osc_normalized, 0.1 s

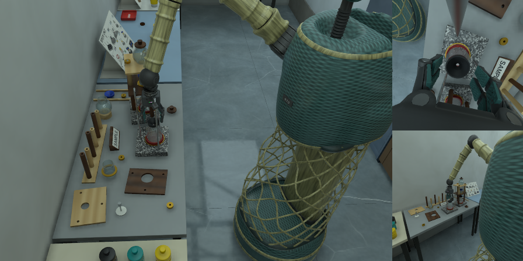R 656 -374 915, 0 -1 -100, 93 -37 0, 72. Base. Camera 993 786 1972, -32 -65 -69, -91 42 2

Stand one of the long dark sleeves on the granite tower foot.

[-0.023, -0.012, 0.141, 0.000, 0.000, 0.000, -0.28, 0.000, 0.000, 0.000]
